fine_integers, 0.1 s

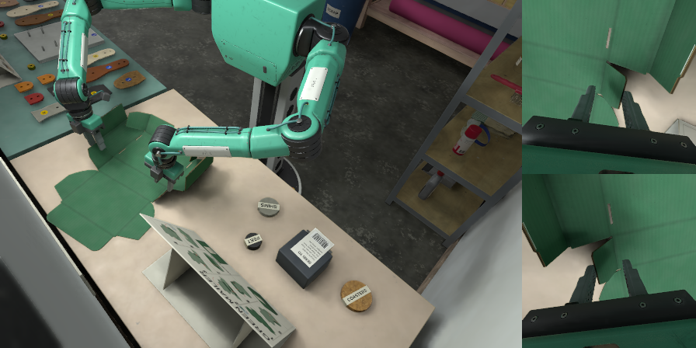R 622 -273 81, -1 15 -99, -6 99 15, 41. L 608 19 81, 1 -15 -99, -7 99 -15, 41. Base. Camera 1065 580 987, -58 -29 -76, -55 83 11
62234,-27326,8052,953,-31232,-2378,4060,60758,1861,8082,1097,-31308,2359,4058,0,0,0

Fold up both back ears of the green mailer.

62064,-26137,7696,1062,-31035,-3182,3984,60706,788,7828,1006,-31212,3092,3984,-4,-5,-4
